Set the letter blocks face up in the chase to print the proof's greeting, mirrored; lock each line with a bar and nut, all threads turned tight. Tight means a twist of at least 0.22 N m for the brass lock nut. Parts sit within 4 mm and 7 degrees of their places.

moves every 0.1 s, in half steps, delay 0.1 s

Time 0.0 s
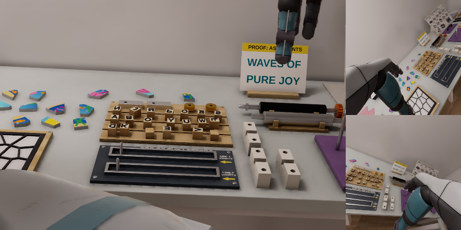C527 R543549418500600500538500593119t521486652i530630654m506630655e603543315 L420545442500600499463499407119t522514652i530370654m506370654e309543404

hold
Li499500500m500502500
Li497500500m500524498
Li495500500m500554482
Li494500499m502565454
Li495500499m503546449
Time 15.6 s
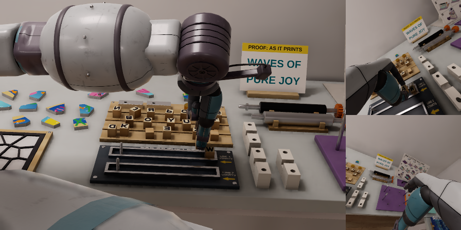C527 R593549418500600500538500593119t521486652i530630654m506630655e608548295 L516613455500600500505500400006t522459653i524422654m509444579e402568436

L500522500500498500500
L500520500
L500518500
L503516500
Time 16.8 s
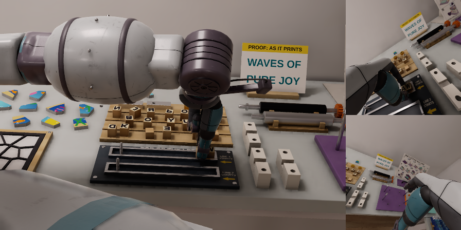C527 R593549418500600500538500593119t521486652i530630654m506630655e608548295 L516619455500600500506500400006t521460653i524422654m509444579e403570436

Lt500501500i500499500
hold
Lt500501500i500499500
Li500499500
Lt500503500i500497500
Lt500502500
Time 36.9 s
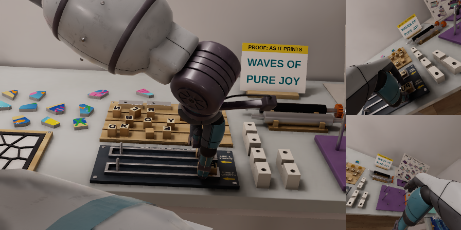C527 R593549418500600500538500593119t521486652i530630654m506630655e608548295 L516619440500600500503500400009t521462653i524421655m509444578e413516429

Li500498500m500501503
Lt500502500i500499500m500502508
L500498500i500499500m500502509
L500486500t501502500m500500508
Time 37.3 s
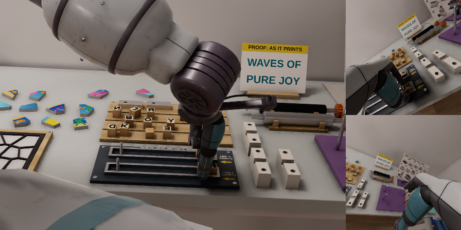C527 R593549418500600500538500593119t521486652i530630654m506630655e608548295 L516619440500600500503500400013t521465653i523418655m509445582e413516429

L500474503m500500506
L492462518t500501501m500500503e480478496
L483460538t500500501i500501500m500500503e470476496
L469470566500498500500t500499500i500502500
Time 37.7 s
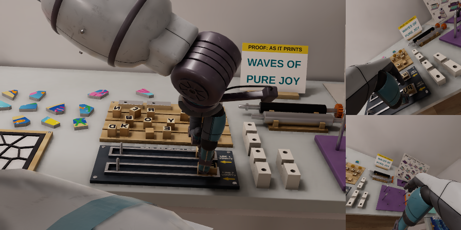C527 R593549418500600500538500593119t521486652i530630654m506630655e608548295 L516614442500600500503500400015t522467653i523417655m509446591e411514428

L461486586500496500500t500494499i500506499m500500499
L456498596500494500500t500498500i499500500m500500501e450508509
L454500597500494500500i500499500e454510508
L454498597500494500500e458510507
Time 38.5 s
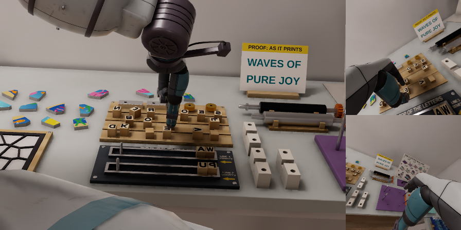C527 R593549418500600500538500593119t521486652i530630654m506630655e608548295 L499610477500600499509499400012t521465653i523419654m509446593e394516431

L464506578
L472510563e487512503
L478512548
L486510530
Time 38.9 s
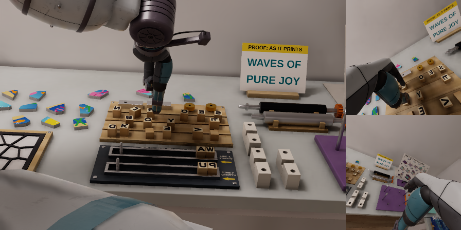C527 R593549418500600500538500593119t521486652i530630654m506630655e608548295 L492611492500600500511500401012t521465653i523419654m509446593e390520432

L492508518
L497506508
hold
hold
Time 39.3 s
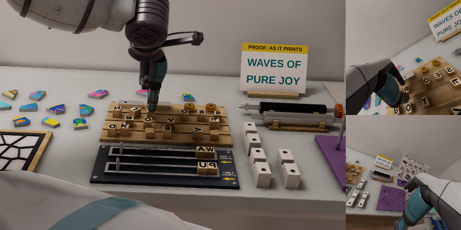C527 R593549418500600500538500593119t521486652i530630654m506630655e608548295 L489613498500600500511500401012t521465653i523419654m509446593e389521432

L500500500
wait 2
L500506506
L498514510497500500500
L497522508
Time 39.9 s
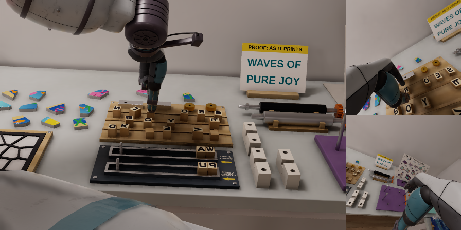C527 R593549418500600500538500593119t521486652i530630654m506630655e608548295 L489614498500600500511500401012t521465653i523419654m509446593e389522433

L498522504
L498518501
L500514500t500498500
L500510500t500495500i500503500
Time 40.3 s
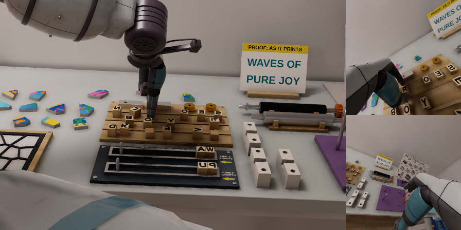C527 R593549418500600500538500593119t521486652i530630654m506630655e608548295 L489618499500600499511499401012t521465653i523419654m509446593e389524433

hold
L500502500t500496500i500503500
L500500500500502500500t500501500i500499500
Lt500496499i500503499m500500499
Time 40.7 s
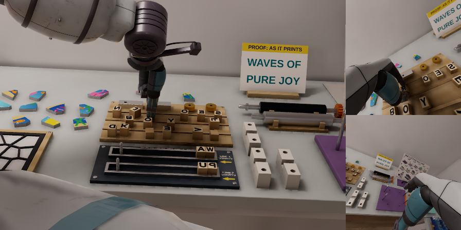C527 R593549418500600500538500593119t521486652i530630654m506630655e608548295 L489619499500600499511499401007t521461653i523421655m509446593e389525434

Lt501492498i501508498m500500496
L500498500t501489497i502511497
L500488500502500499500m500500496e500488497
L500474497t501490497m500500496e498478494
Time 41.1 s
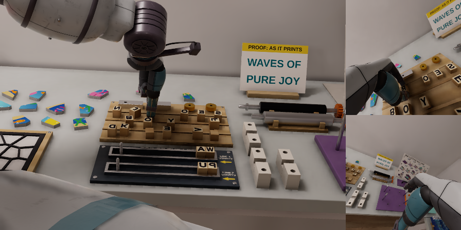C527 R593549418500600500538500593119t521486652i530630654m506630655e608548295 L489619499500600499510499401005t522460653i524422654m509446589e389525434

L505458485m500500496
L511450470m500500496
L521464442m500500496
L531484416501502502500e513472491
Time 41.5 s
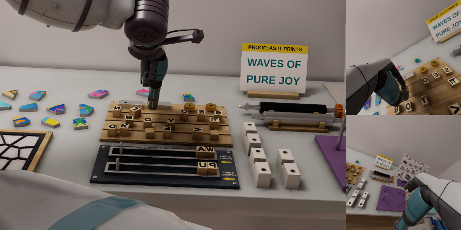C527 R593549418500600500538500593119t521486652i530630654m506630655e608548295 L490611495501600500510500401005t522460653i524422654m509446584e388520432

L537500399m500500496e522474492
L539500398500502500500e526480493
L539502398498504501500e527486495
L537500399m500498498e533482493
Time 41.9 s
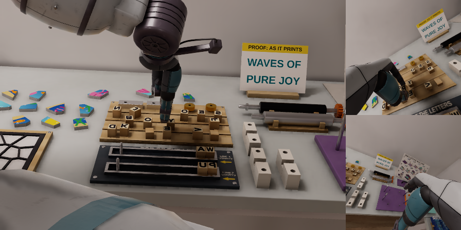C527 R594549418500600500538500593119t521486652i530630654m506630655e608548295 L498610475501600501509501400005t522460653i524422654m509446580e392516431

L539500398e539484493
L539500401498502501500e539486493
L537504408497504500500e539490493
L530506419e539492493
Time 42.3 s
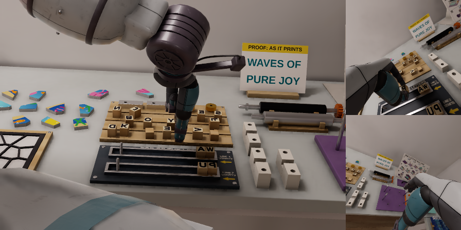C527 R593549418500600500538500593119t521486652i530630654m506630655e608548295 L506610455500600501507501400006t522460653i524422654m509444578e399513429

L525510434e534494494
L520512449
L513512466
L509508479
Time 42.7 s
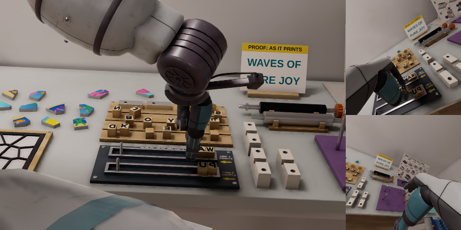C527 R593549418500600500538500593119t521486652i530630654m506630655e608548295 L511612442500600500506500400006t522460653i524422654m509444578e406511428

L502504490
L502502496
hold
hold
hold
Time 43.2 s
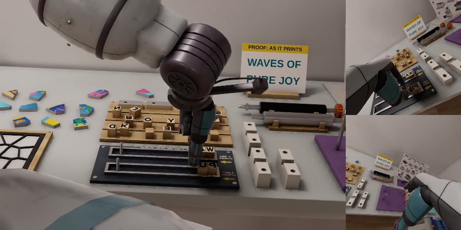C527 R593549418500600500538500593119t521486652i530630654m506630655e608548295 L511613440500600500506500400006t522460653i524422654m509444578e408512428

L497508500
L496514501501500502500
L497520500
L500520500
L502520499
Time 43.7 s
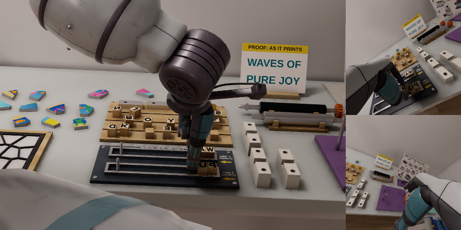C527 R593549418500600500538500593119t521486652i530630654m506630655e608548295 L511615440500600500506500400006t522460653i524422654m509444578e409513429

L503516500
L503512500
L504508502
L503504500
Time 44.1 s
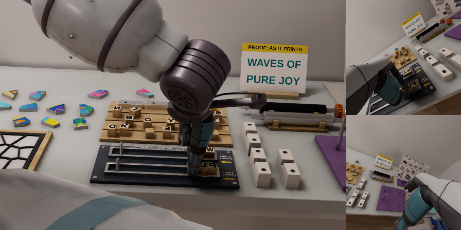C527 R593549418500600500538500593119t521486652i530630654m506630655e608548295 L511618440500600501506501400006t522460653i524422654m509444578e410516429

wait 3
Lt501495499i501505499
Lt500501500i500501500
Li500499500
hold
Lt500501500i500499500
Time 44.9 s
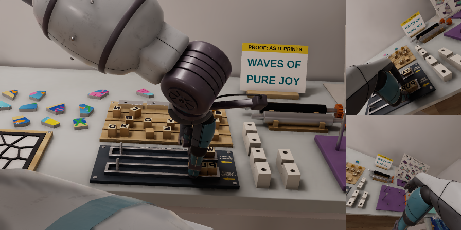C527 R593549418500600500538500593119t521486652i530630654m506630655e608548295 L512619440500600501506501400008t521461653i524421654m509444578e410516429

Li500499500
Lt500502500i499498500
hold
Lt500503500m500501504
Lt500503500m500502509
L500492500i500499500m500502509e502490496
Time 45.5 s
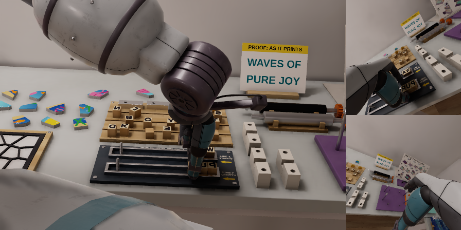C527 R593549418500600500538500593119t521486652i530630654m506630655e608548295 L512619440500600501506501400012t521464653i523419654m509445581e410516429

L500478500499500498500m500500507e493484495
L495464515499496498500m499500506e483482496
L484458540498490501500t500501500m499500503e477486498
L475466569498482501500m500500503e476490500
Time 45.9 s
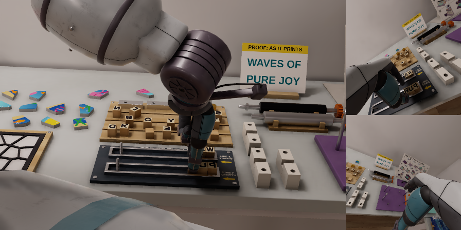C527 R593549418500600500538500593119t521486652i530630654m506630655e608548295 L511614442500600500508500400014t521466653i523418654m509446591e409513429

L467482594500474500500e477502504
L464498605500468500500e484510506
L465502604500468500500e491518508
L469506587500474500500e495516507
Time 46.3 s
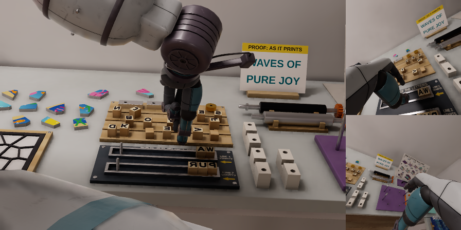C527 R593549418500600500538500593119t521486652i530630654m506630655e608548295 L504611461500600499526499404014t521467653i523418654m509446593e404513429

L473512570503482500500
L482514550503488500500
L489512530
L496506517
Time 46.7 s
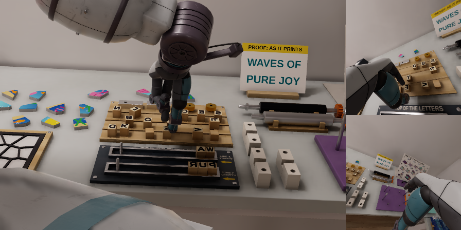C527 R593549418500600500538500593119t521486652i530630654m506630655e608548295 L499613473500600499537499407014t521467653i523418654m509446593e403517431

L497502508
hold
L500500500
hold
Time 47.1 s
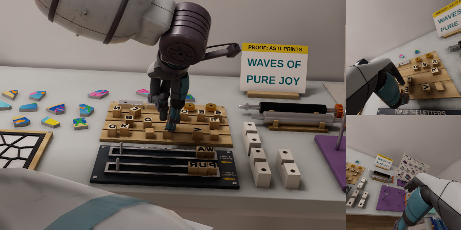C527 R593549418500600500538500593119t521486652i530630654m506630655e608548295 L499614476500600500538500407014t521467653i523418654m509446593e403518431

hold
hold
L498508504
L498516507500498500500
L498522507
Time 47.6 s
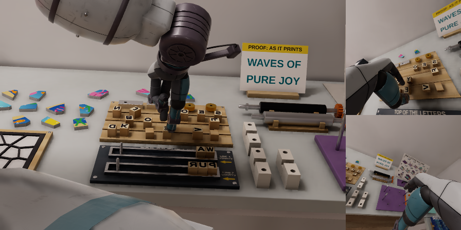C527 R593549418500600500538500593119t521486652i530630654m506630655e608548295 L499614476500600500538500407014t521467653i523418654m509446593e403518431

L498522504
L498518501
L500514500t501499500e506504500
L500508500t500496500i500503500e504498499
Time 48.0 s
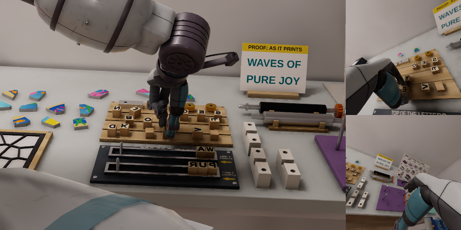C527 R593549418500600500538500593119t521486652i530630654m506630655e608548295 L498619477500600500539500408014t521467653i523418654m509446593e403521432

L500504500
Lt500497500i500504500
Lt500497500i500504500
hold
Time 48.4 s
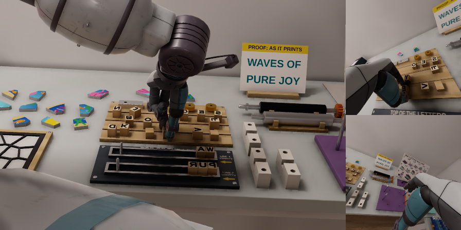C527 R593549418500600500538500593119t521486652i530630654m506630655e608548295 L498619477500600500539500408009t521463653i523421655m509446593e404521432

Lt500499500i500501500
Lt501495499i501505499m500500498
Lt501491497i502509497m500501496
Lt501490497i502510497
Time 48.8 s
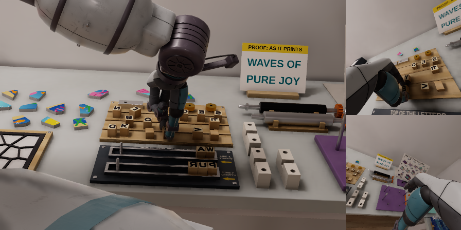C527 R593549418500600500538500593119t521486652i530630654m506630655e608548295 L498619477500600500539500408007t522462653i524422655m509446592e404521432

Lt500489497i501511497m500500496
Lm500500496
Lm500500496
Lt501490498m500500496
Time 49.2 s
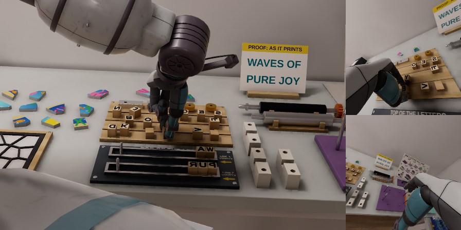C527 R593549418500600500538500593119t521486652i530630654m506630655e608548295 L498619477500600500539500408006t521461652i524423655m509446587e404521432

L500498500
L500486500m500500496
L502470496
L505456478500502500500
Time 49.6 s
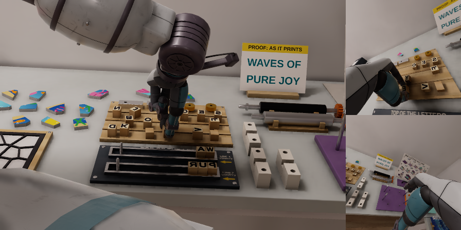C527 R593549418500600500538500593119t521486652i530630654m506630655e608548295 L498618477500600500539500408006t522461653i523423655m509446582e404521432

L509452452500506500500m500499498e495464488
L516466420500512500500e498466489
L522486397500516500500e507472489
L523502388498516501500e513480491
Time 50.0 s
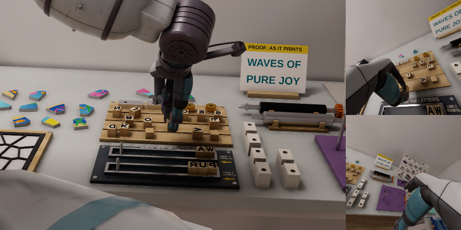C527 R593549418500600500538500593119t521486652i530630654m506630655e608548295 L501610465500600500533500406006t522461653i523423655m509445579e402514430

L521504398498516501500m500499499e519484492
L518508416498512501500
L514512433500508500500
L509514455500504500500
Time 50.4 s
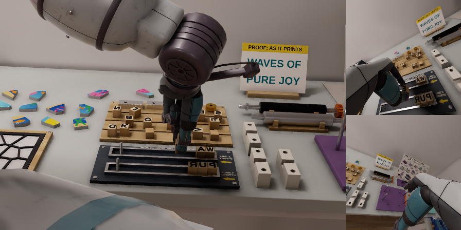C527 R593549418500600500538500593119t521486652i530630654m506630655e608548295 L505611446500600501524501403007t522461653i523423655m509444578e406511428

L506510474
L502506487
L502504493
hold
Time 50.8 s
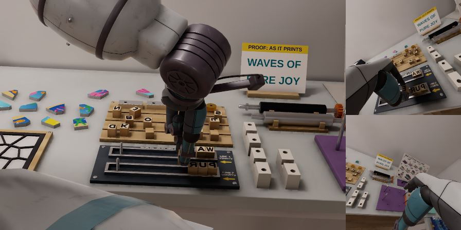C527 R593549418500600500538500593119t521486652i530630654m506630655e608548295 L506612441500600501523501403007t522461653i523423655m509444578e408512428

L500500500498500501500
hold
hold
L498508501500502500500
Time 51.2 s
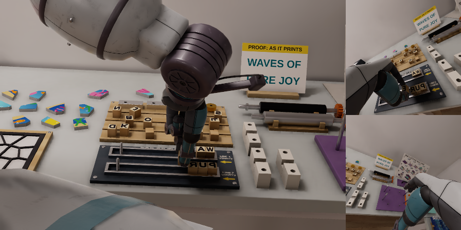C527 R593549418500600500538500593119t521486652i530630654m506630655e608548295 L506613440500600500523500403007t522461653i523423655m509444578e408512428

L498514501
L498520501e501504502
L500520500
L503520500
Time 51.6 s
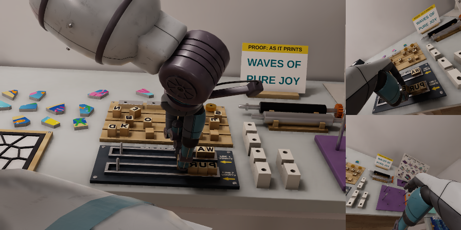C527 R593549418500600500538500593119t521486652i530630654m506630655e608548295 L506616441500600500522500402007t522461653i523423655m509444578e408513428

L504516499
L503512500
L503508500
hold
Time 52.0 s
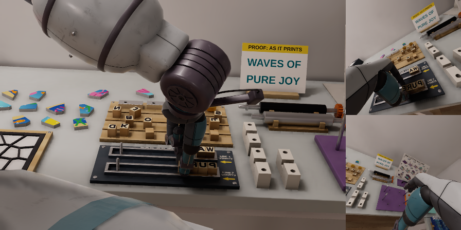C527 R593549418500600500538500593119t521486652i530630654m506630655e608548295 L507618440499600500522500402007t522461653i523423655m509444578e410515429

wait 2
Lt501495499i501505499
Lt501500500i500501500
Lt500501500i500499500
hold
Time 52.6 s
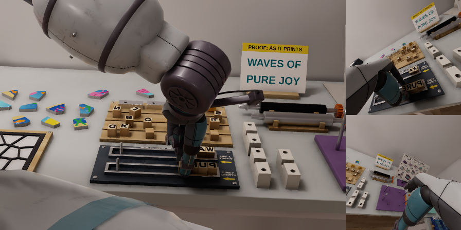C527 R593549418500600500538500593119t521486652i530630654m506630655e608548295 L507619440500600500522500402008t522462653i523422655m509444578e410515429

Lt500501500i500499500
Lt500501500i500499500
Lt500504500i500496500
hold
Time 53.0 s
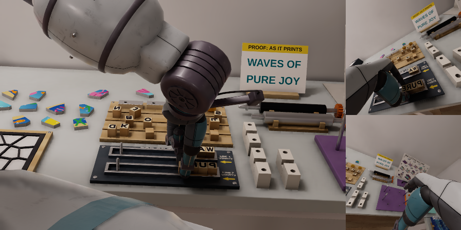C527 R593549418500600500538500593119t521486652i530630654m506630655e608548295 L507619441500600500522500402010t522463653i523421655m509444578e410515429

Lm500501505
Lm500502509
L500492500m500502509
L500478500500500497500m500500508
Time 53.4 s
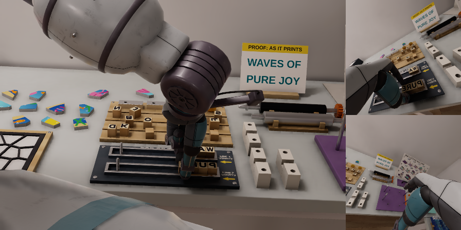C527 R593549418500600500538500593119t521486652i530630654m506630655e608548295 L507619441500600500522500402014t522466653i523417655m509446583e410515429

L507464515500502497500m500500503
L523458539499506498500t500501500i499500500m500500503e498484494
L539466567500508500500t500499500i500502500m499499503e509490495
L550482589500512500500t500495499i500505499m499499501e518508500
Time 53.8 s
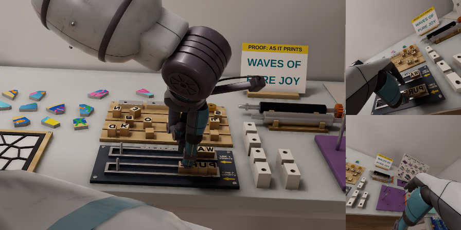C527 R593549418500600500538500593119t521486652i530630654m506630655e608548295 L508613444501600500520500402014t522467653i523417655m509447590e409513428

L553496599500512500500t500499500i500501500m500499501e522524505
L553502599502512499500m500500501e530526504
L547506586502512499500
L537512568502510499500
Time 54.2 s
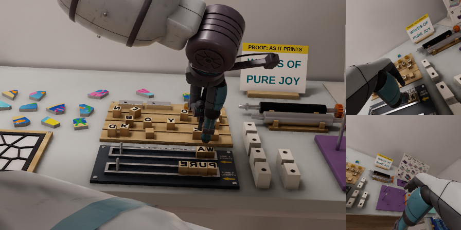C527 R593549418500600500538500593119t521486652i530630654m506630655e608548295 L519611463500600499513499401012t521465653i523419655m509446592e414516429

L526514549
L518514530
L510508518e498526507
Le492528509
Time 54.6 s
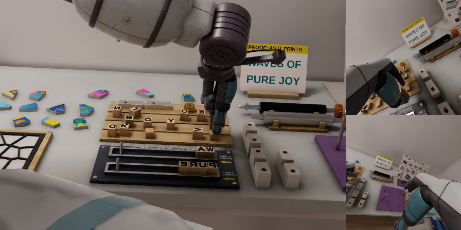C527 R593549418500600500538500593119t521486652i530630654m506630655e608548295 L524613473500600499508499400013t521465653i523418655m508446593e418521429

L500502503
hold
hold
hold
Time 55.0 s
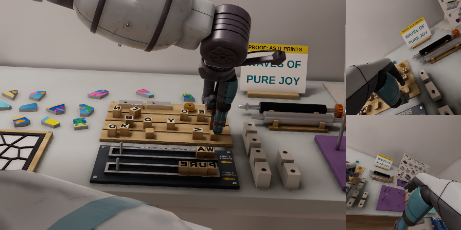C527 R593549418500600500538500593119t521486652i530630654m506630655e608548295 L525613475500600500508500400013t521465653i523418655m508446593e417525431

hold
L499510508500498500500
L497518515500496500500
L498526513
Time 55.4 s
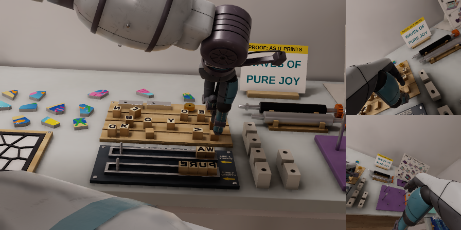C527 R593549418500600500538500593119t521486652i530630654m506630655e608548295 L525614475501600500509500400013t521465653i523418655m508446593e418525431

L500526506
L500522503
L498516501t500499500i500502500
L500510500t500496500i501505500
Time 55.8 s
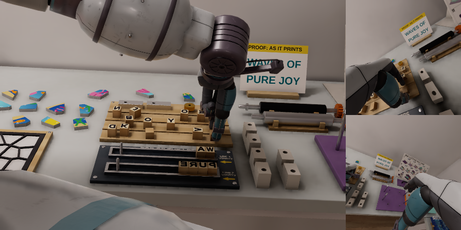C527 R593549418500600500538500593119t521486652i530630654m506630655e608548295 L525619477500600500510500401013t521465653i523418655m508446593e418529431

L500506500i501505500
Lt500496500i501505500
Lt500501500i500501500
Lt500497499i500505498m500500499
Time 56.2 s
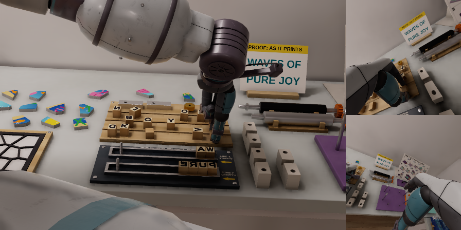C527 R593549418500600500538500593119t521486652i530630654m506630655e608548295 L525620477501600500510500401008t522463653i524422655m508446593e418530431

Lt501492498i501509497m500500496
Lt501488497i502511497
L500502500m500500496
L500494500m500500496
